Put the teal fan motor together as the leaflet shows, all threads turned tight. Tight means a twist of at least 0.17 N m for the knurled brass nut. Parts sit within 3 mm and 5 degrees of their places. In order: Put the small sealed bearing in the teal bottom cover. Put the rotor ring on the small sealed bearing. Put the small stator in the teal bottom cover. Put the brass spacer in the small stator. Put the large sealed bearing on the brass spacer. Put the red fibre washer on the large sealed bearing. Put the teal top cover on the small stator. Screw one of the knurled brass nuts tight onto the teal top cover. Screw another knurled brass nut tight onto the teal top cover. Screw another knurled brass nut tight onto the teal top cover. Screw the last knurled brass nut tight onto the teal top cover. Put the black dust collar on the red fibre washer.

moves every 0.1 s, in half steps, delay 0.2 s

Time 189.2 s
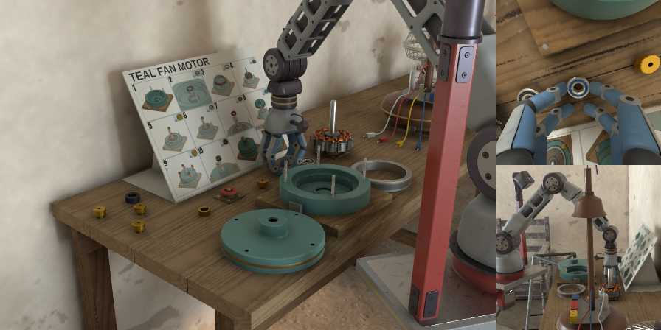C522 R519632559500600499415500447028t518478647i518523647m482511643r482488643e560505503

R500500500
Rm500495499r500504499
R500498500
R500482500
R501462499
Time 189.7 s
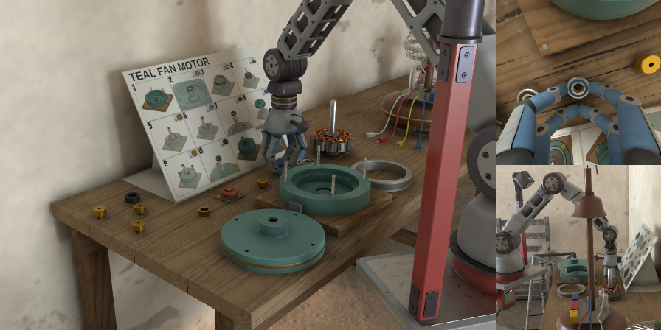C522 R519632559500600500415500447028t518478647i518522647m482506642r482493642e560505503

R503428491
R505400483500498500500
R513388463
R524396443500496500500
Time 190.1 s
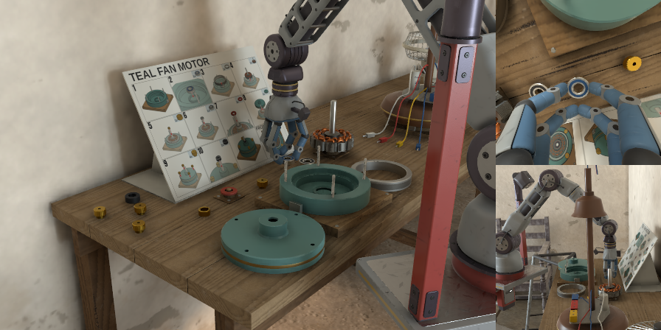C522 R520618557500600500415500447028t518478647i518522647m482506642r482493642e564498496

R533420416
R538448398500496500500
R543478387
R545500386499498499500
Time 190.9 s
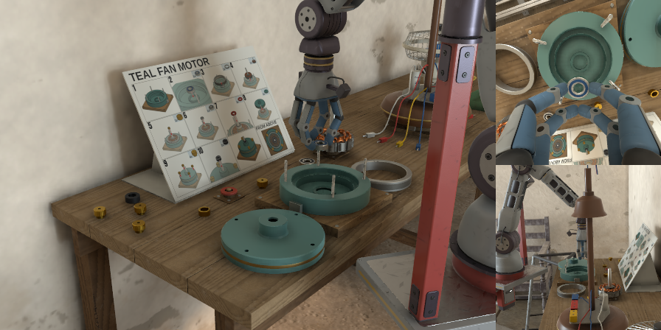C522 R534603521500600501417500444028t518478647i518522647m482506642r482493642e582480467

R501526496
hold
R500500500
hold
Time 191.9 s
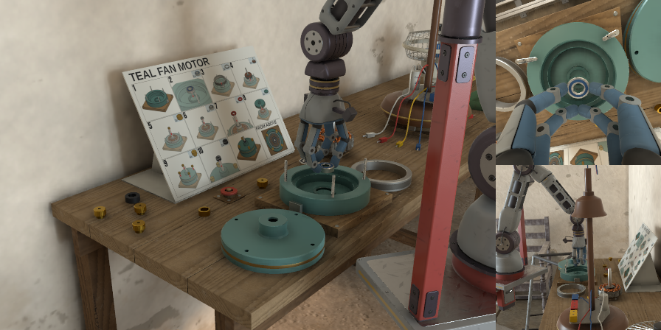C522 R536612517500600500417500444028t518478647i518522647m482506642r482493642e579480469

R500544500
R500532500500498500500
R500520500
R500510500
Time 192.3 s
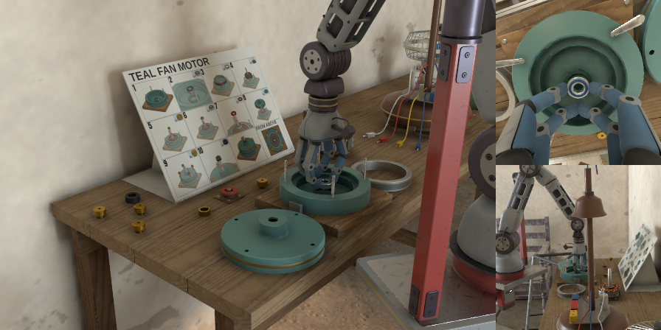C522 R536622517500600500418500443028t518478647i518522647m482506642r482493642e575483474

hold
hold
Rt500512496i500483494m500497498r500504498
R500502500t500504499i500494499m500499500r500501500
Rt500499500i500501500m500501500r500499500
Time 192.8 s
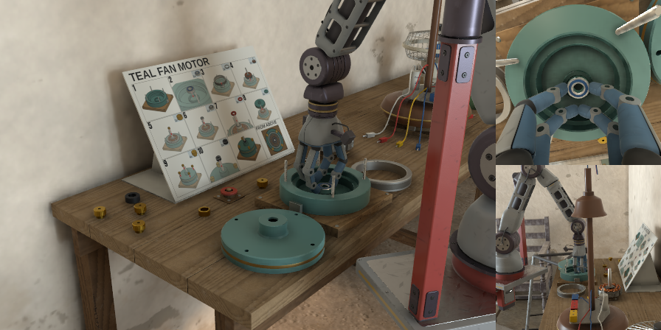C522 R536624517500600500418500443028t518478647i518523647m482506642r482493642e573484476

hold
Rm500501500r500499500
Rt500500499i500502500m500501500r500499500
Rt500498499i500504500m500503500r500497500
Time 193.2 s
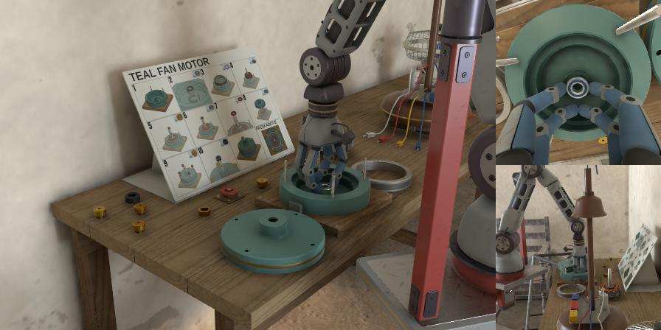C522 R536624517500600500418500443031t518475647i518523646m482507642r482492642e573484476

R500498500t500494500i500509501m500511502r500489502
R500488500t500493500i500510500m500517503r500484503
R500476500t500496500i500506500m500516503r500485503
R500480500t500501500i500500499m500511503r500489503
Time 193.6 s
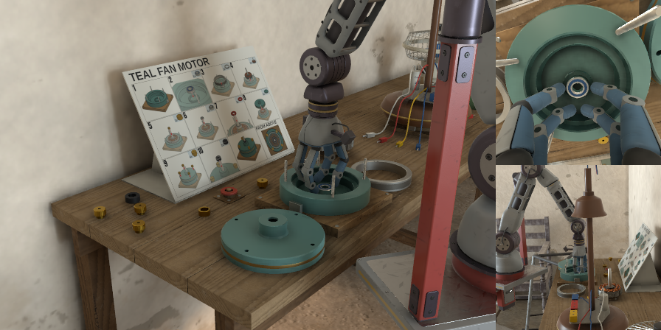C522 R536623517500600500418500443041t518472647i518528647m482513643r482486643e573484476

Ri500497500m500506502
Rm500504501
Rr500498500
Rt500508500i500496500m500496500r500505500
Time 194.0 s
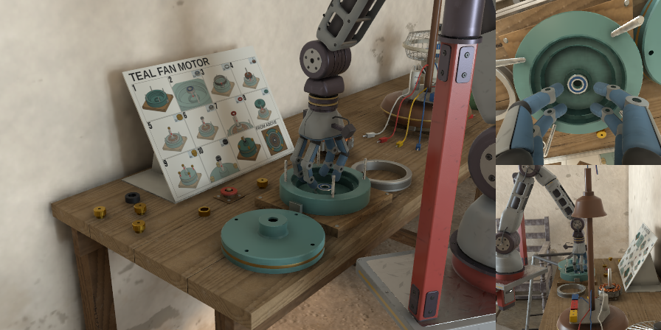C522 R536620517500600500418500443042t518471647i518530646m482528647r482472647e575483474

Rt500506501i500497501m500497501r500504501
Rt500507501i500497501m500497501
Rt500508500i500497501m500496501r500504501
Rt500508499i500496500m500495500r500505500
Ri500495500m500494499r500506499
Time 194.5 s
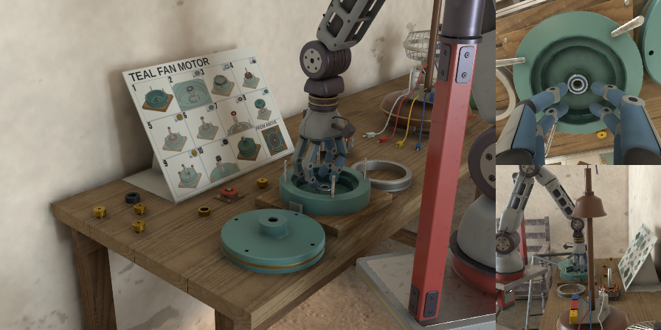C522 R536620517500600500418500443033t518478647i518527647m482526647r482476647e575483474

Ri500495500m500494499r500506499
Ri500495500m500494499r500506499
Ri500495500m500495500
Ri500494499
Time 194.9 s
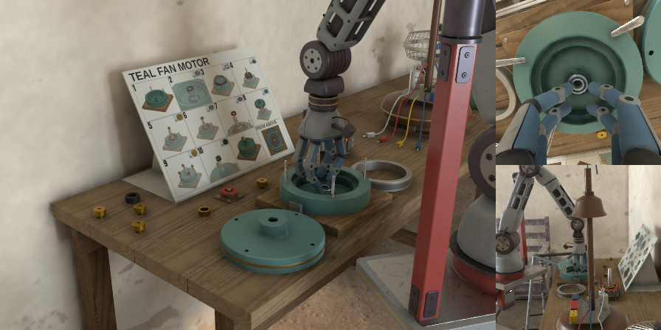C522 R536620517500600500418500443020t518485646i518522647m482520647r482481647e575483474

hold
hold
Ri500499500
hold
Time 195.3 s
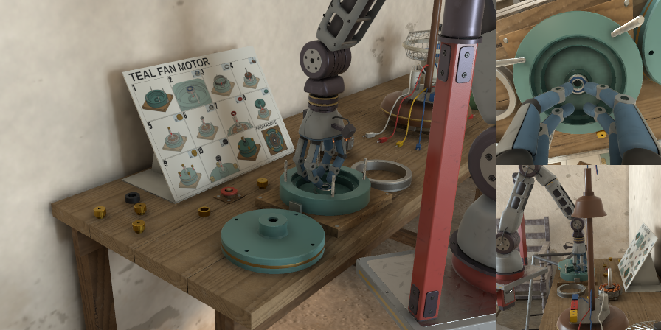C522 R536620517500600500418500443013t518485646i518515646m482515647r482486646e575483474

R501504501
R501510501
R500516500
R499518499
R500524500
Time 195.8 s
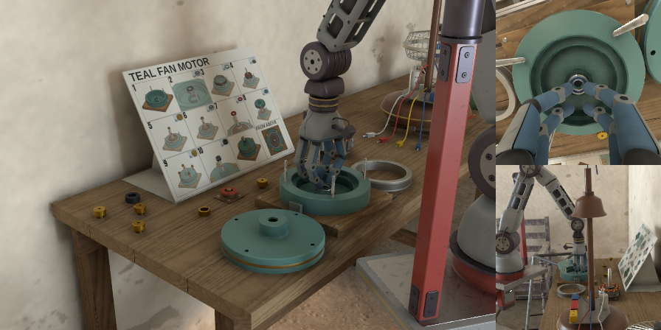C522 R536621517500600500418500443013t518486646i518515647m482515647r482486646e574483475

R501532499
R501536499
R501532499
R501534499i500500502
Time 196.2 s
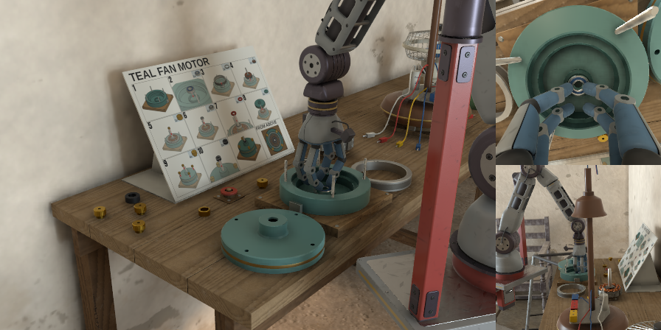C522 R536623517500600500418500443013t518484646i518514644m482515647r482486646e573484476

hold
hold
R501512499i500500501
R503486500503504503500t500500501i500499500
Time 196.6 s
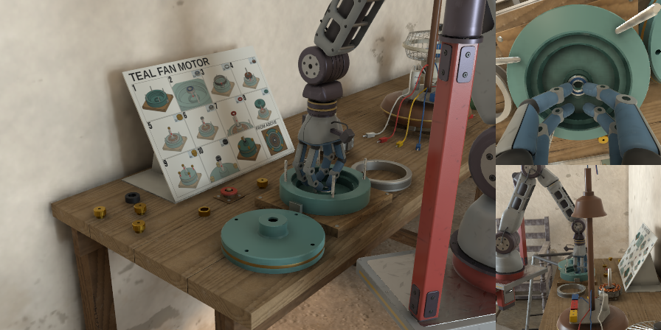C522 R536623517501600499418500443013t518485645i518514644m482515647r482486646e573485477

R509438503503516503500t500499500i500501500m500501500r500499500
R517394511501530501500t500496499i500504500m500504500r500496500
R540390527501546501500t500492500i500509502m500509500r500492500
R566412546500560500500t500490501i500513502m500511500r500489500
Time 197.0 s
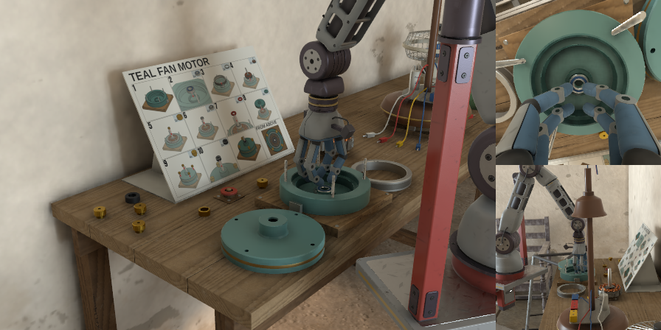C522 R537618518500600500415500447013t518485646i518514644m482515647r482485646e576482473

R591448564500572500500t500488501i500514502m500512500r500488500
R605480575500578500500t500488500i500514501m500512500r500488500
R611512577500580500500t500488500i500513500m500512500r500488500
R608536575499580499500t500489500i500513500m500512500r500488500
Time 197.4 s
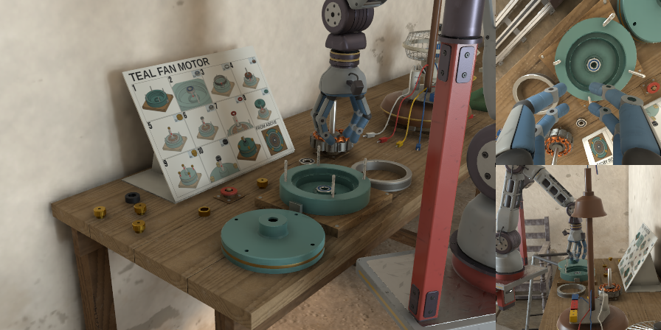C522 R552599529499600500400499493040t518472647i518528646m482527647r482473647e591478466

R590568562500570497500t500489500i500512500m500512500r500488500
R566588546501556499500t500489500i500512500m500512500r500488500
R536582526501534499500t500489500i500512500m500511500r500488500
R516560509501516499500t500489500i500512500m500511500r500488500
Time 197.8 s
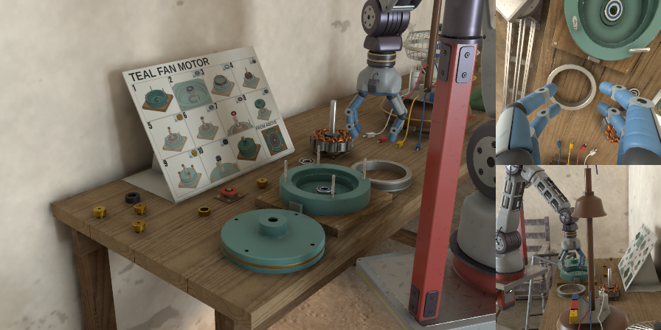C522 R572609543500600500411500545070t518457647i518543647m482541647r482459647e592482480

R503530500501506499500t500489500i500512500m500511499r500488500
R500512500t500489500i500512500m500512500r500488500
Rt500489500i500511500m500512500r500489500
Rt500489500i500511500m500512500r500489500
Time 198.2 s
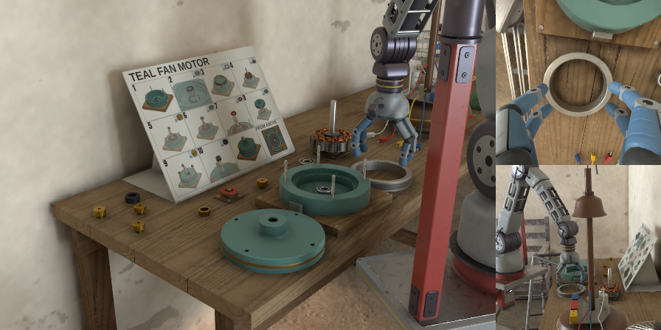C522 R576619545500600500417500556099t518443647i518558647m482555647r482444647e591485486

Rt500489500i500510500m500511500r500489500
Rt500491499i500508499m500509499r500491499
Rt500488495i500512495m500513495r500487495
Rt500481488i500519489m500521489r500479489
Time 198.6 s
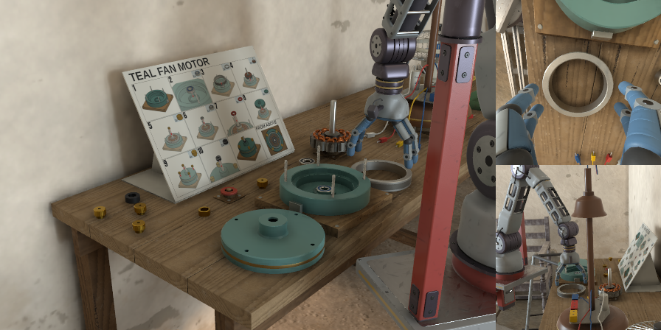C522 R576619546500600500417500556125t518430647i518571647m482569647r482431647e591485487

Rt500477484i500524485m500526485r500474485
Rt500481485i500520486m500521486r500478486
Rt500490491r500488491
hold
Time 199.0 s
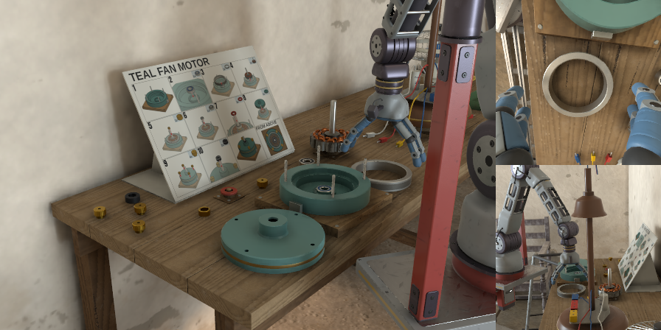C522 R576619546500600500417500556126t518409636i518590638m482591638r482410638e591485486

hold
hold
R500508500t500504503i500496502m500496502r500504502
R500520500t500507506i500492505m500492505r500508505
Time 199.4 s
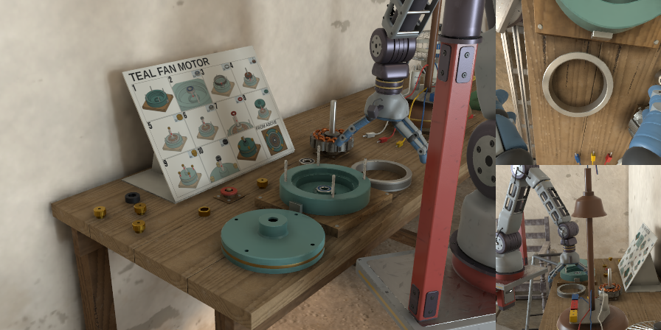C522 R576619546500600500417500556126t518399627i518601629m482602629r482398629e591485486

R500536500t500510508i500490506m500489506r500510506
R500546500t500511509i500489507m500489507r500510507
R500542500t500504503i500495503m500495503r500505503
R500528500t500503503i500496503m500495504r500503502
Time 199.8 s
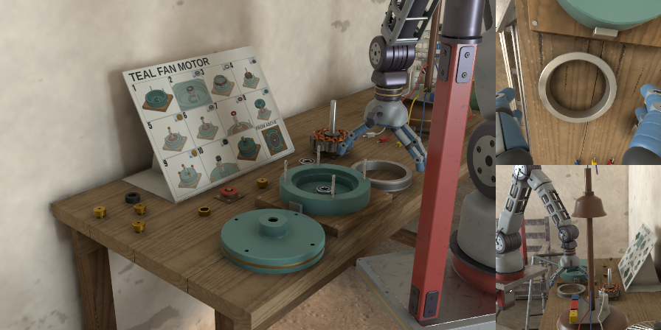C522 R576625546500600500417500556126t518408634i518593635m482593634r482407634e591486490

R500512500t500499499i500499500m500499500r500503501
Rt500503501i500494503m500495503r500508504
Rt500501501i500499501m500499501r500501501
Rt500501501i500499501m500499501r500501501
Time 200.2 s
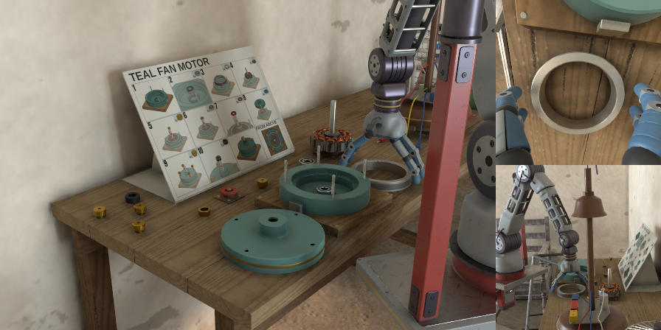C522 R576630546500600500417500556126t518412637i518587638m482587638r482412638e589489494

Rt500505503i500492504m500491504r500507504
Rt500501501i500499501m500498501r500501501
Rt500504503i500497503m500497503r500503503
Rt500505504i500496503m500496504r500504503
Rt500509506i500491506m500491506r500509506
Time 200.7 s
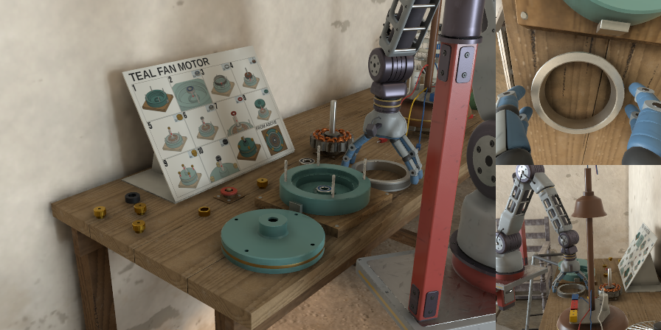C522 R576630546500600500417500556126t518416640i518582641m482581641r482418641e589489494

Rt500510505i500489504m500489504r500511504
Rt500510503i500488503m500488502r500512503
Rt500508501i500489501m500489501r500503501
Rt500506502i500486505m500483505r500515505
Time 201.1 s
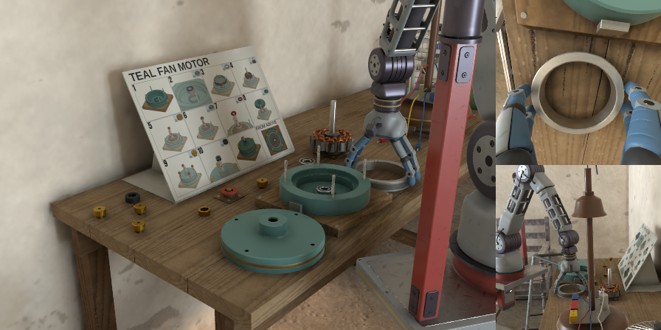C522 R576630546500600500417500556126t518424645i518575646m482575646r482424646e589489494

Rt500517505i500469508m500465507r500534508
Rt500529506i500454506m500451505r500551506
hold
hold
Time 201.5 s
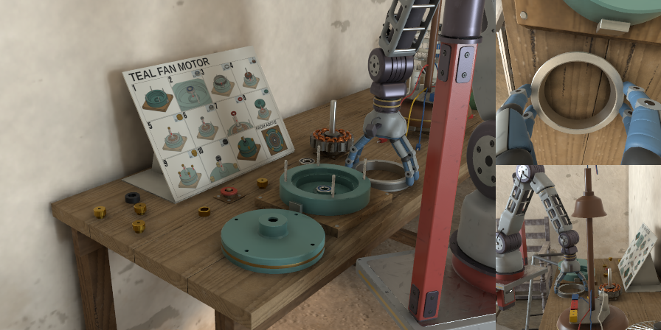C522 R576630546500600500417500556126t519426646i518571647m482571647r482426646e589489494

R500488500
R500472500
R497444497
R493416493500498500500
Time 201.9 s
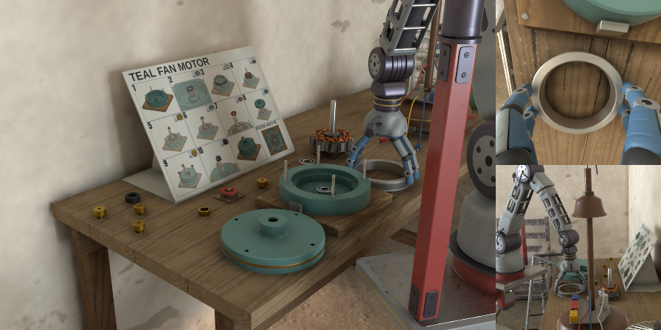C522 R576628546500600500417500556126t519426646i518571647m482571647r482427646e589489494

R480400484500496500500
R465400473500496500500
R448410456500496500500
R436424445500494500500
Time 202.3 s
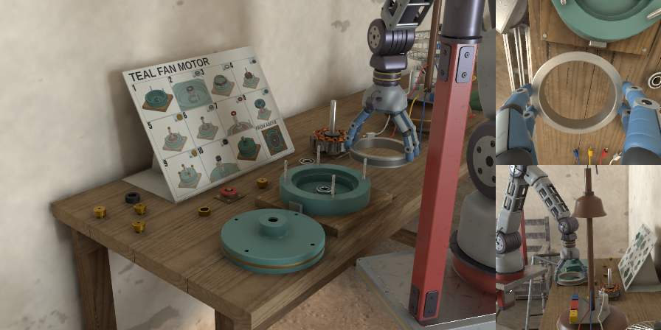C522 R573612543500600500416500554126t519426646i518571647m482571647r482427646e592483482

R425444437500494500500
R419460434499494501500
R416472429499494501500
R417480430499494501500
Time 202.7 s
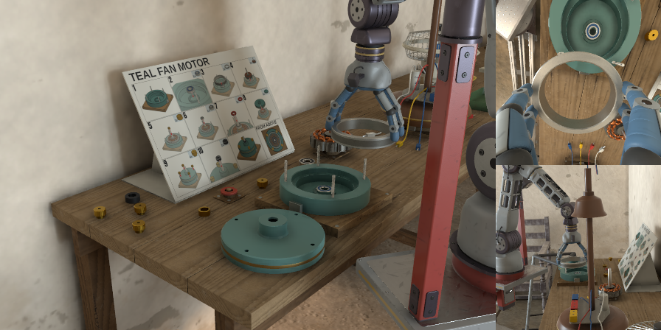C522 R559598531500600501414500551126t519426646i518571647m482571647r482427646e592477465

R425492437
R436504448499498501500
R458514466
R478520482
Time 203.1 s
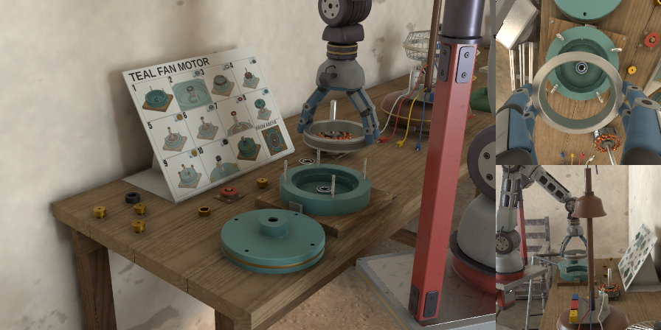C522 R543595517500600500412500548126t519426646i518571647m482571647r482427646e591476458

R491514495
R499502499500498500500
R500496500
Rt499529505i501456505m501452504r501549505
